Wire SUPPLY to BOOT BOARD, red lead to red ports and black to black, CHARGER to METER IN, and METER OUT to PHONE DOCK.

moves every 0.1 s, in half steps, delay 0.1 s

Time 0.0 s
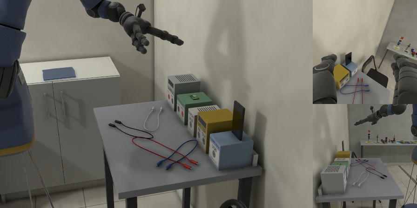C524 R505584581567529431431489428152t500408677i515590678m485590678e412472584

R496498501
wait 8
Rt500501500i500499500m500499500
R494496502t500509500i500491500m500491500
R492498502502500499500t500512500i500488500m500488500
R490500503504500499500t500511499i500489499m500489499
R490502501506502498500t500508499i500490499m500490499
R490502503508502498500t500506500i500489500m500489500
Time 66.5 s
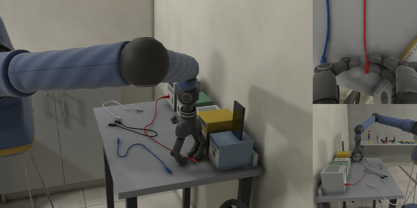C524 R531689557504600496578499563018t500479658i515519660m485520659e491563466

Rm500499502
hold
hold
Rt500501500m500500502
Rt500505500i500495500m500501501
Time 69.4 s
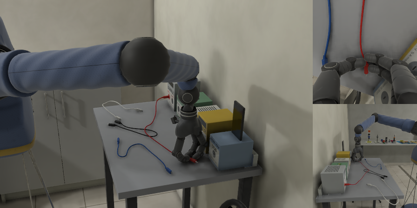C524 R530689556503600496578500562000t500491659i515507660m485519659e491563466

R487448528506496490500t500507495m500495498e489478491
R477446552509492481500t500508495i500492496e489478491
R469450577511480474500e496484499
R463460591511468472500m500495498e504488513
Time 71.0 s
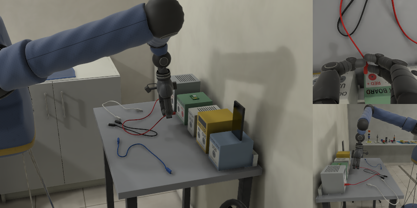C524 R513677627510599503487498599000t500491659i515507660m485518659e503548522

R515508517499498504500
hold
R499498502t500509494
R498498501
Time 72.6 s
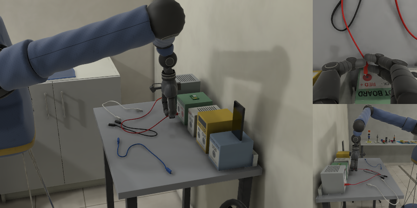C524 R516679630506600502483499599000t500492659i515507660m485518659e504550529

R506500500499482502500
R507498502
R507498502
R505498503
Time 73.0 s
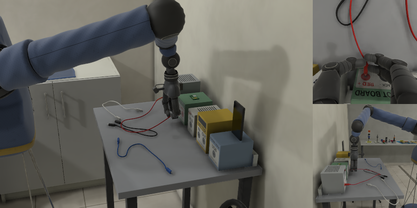C524 R518680630505600501472500596000t500492659i515507661m485518659e504551529

R505498503
R505498503e500498506
R505498503e500498506
R503496503e501502502
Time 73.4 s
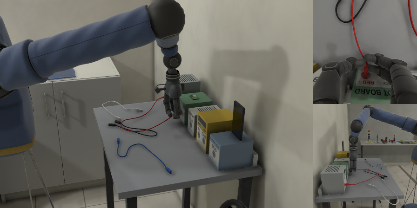C524 R520680631504600501472500596000t500492659i515507661m485518659e504550530

Rt500510493i500491495m500494497
Rt500512492i500489494m500492496
Rt500513491i500488493m500491496
Rt500515489i500486492m500489495
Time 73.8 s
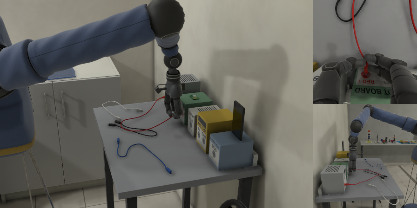C524 R520680631505600501472500596000t500492659i515507661m485518659e504550530

Rt500517488i500485491m500488494
hold
R502496501t500517487i500484490m500488493
R507496502t500517487m500487493
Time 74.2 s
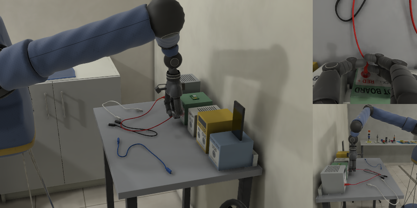C524 R520680631505600501472500596000t500492659i515507661m485517659e504550530

R509496504t500518487i500483490
R509496504
R509496504
R509496504m500486493
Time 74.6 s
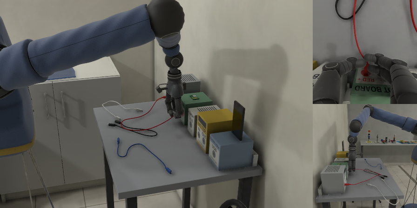C524 R522680631504600501472500596000t500493659i515507661m485517659e504550531

Rt500518486
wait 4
Rt500515488i500486491m500488494
Rt500502495i500498496m500495497
Rt500488499i500512499m500503500
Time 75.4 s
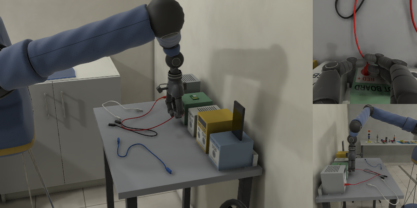C524 R522680631505600501472500596000t500493659i515507661m485517659e504550531

R504496501t500483501i500517500m500506501
Rt500482502i500518501m500507501
Rt500491501i500510501
Rt500498499i500503500m500502500
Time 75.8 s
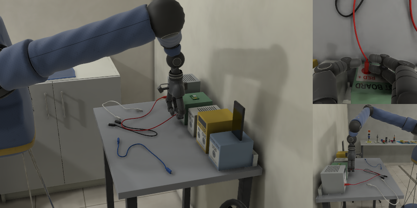C524 R523680631505600501472500596022t500477659i515521660m485522660e504550531

hold
Rt500501500i500499500m500499500
R496498501
R494498500
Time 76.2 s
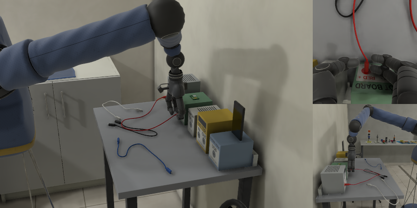C524 R523680631505600501472500596027t500475658i515524660m485524660e504550531

R491498498
hold
hold
hold
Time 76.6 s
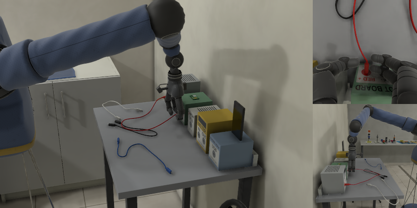C524 R522680631505600501472500596026t500475659i515524660m485524660e504550530

R494490502
R492480500
R491470498
R487464497499498498500
R470466498503496495500
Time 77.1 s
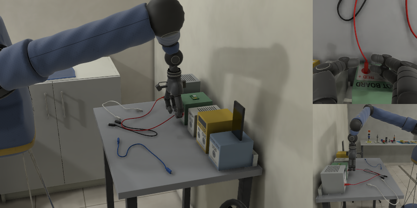C524 R521677631505600501472500596026t500475659i515524660m485524660e503549530

R451472497506490492500e492480471
R439482496508472490500e491480469
R437488497506454486500e491482474
R437494497505442486500e492486477
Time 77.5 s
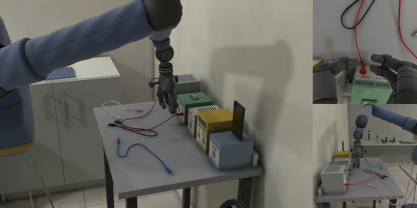C524 R513671630510599506462499593026t500475659i515524660m485524660e501544525

R439498496501438487500e493488483
R441498498496436487500e494486493
R444500499494436487500e496490499
R446500498493436490500e494488502
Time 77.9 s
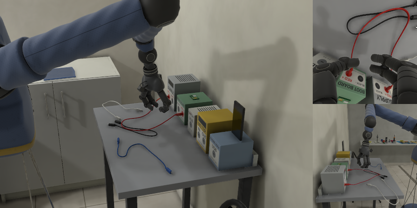C524 R500671629516598512426504567026t500475659i515524660m485523660e499539522

R448502498493436490500e495488504
R448502498491436490500e496488507
R448502498489436491500e495490514
R450504499488438493500e496490516
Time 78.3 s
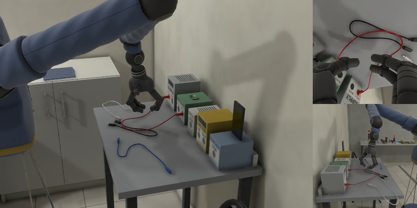C524 R489671629518597515404514526026t500475659i515524660m485524660e498536524

R450504499488438493500e497490518
R450504499486436495500e497492519
R450504499486436495500e498492521
R452506499485436498500e496494524
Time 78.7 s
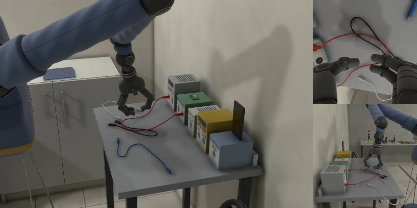C524 R479673628517598514404520478026t500475659i515524660m485524660e496533529

R452506499485436500500e497494526
R452508499485436500500e497496526
R449508497486436502500e498498530
R449510497485436504500e500502529
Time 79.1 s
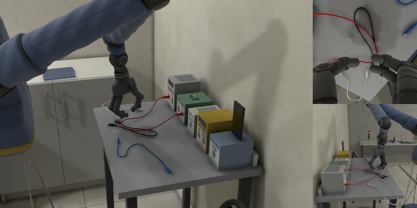C524 R469675628512599511426516435026t500475659i515524660m485524660e495530535

R450512499486438508500e499504534
R454516500486446510500
R458516499488456510500
R466518499491472507500
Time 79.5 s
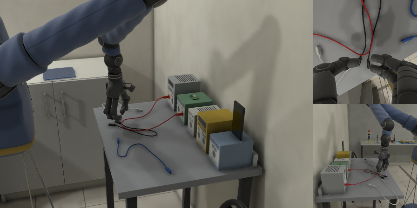C524 R459678627504600504461505408026t500475659i515524660m485524660e495530543

R477520500495486505500
R488512501499494502500
hold
hold
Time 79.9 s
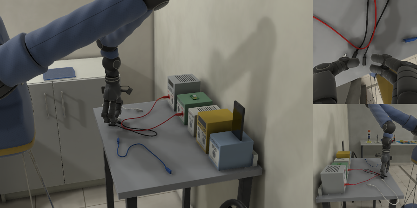C524 R454682627500600500475500403026t500475659i515524660m485523660e495533548

hold
hold
R493506498507500502500
R488516495516500504500t500505498i500496499m500496499
R490520494516498504500t500503500i500497500m500497500
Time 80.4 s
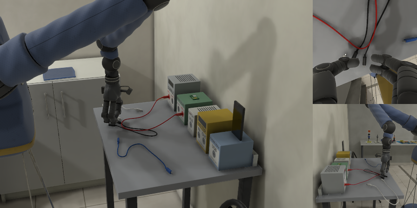C524 R453682627500600502475502403026t500475659i515524660m485523660e496534546

R493520496511498503500t500504498i500497499m500496499
R495520495t500510495i500492496m500491496e512524482
R498518492t500501500i500499500m500499500e508516490
R503510489t500504499i500495499m500495499e505510482
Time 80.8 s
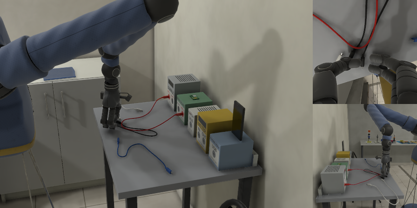C524 R452687625497599510476509403015t500481656i515519658m485518658e500540539

R508504485t500495504i500503503m500504503e505508474
R509506487t500494505i500502502m500503502
R506510492t500493506
Rt500494505
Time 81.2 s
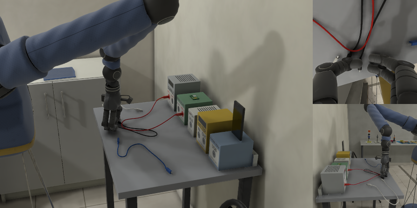C524 R454688623497599511476510403013t500482655i515518660m485518660e500541536

Rt500493506
Rt500492507
hold
Rt500491508
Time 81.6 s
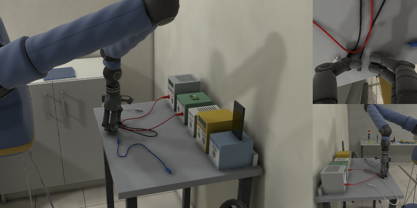C524 R454688622497599511476510404014t500482655i515519660m485519660e500541535

Rt500491508
Rt500491508
Rt500491508
Rt500491508
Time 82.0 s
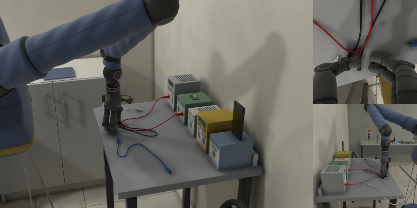C524 R454688622497599511476510404017t500480657i515519660m485519660e500541535

R498508501t500491508
R498496501t500491508
R499486502496506499500t500492508
R498484509487518497500
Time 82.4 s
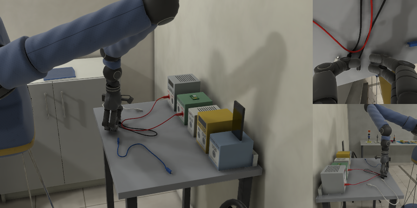C524 R454687622497599511476510404020t500477660i515519660m485519660e500541534

R498486515482528497500t500497503
R496492516483526498500t500501500
R496496509489518499500t500506495
Rt500507494e493492521
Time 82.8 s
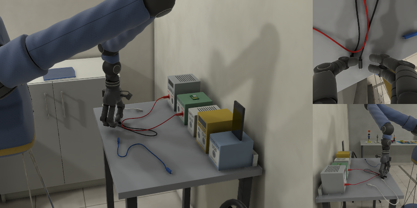C524 R454685624499600502461502408025t500472665i515519660m485519660e498537544

R498498501498502499500t500505495
hold
hold
hold
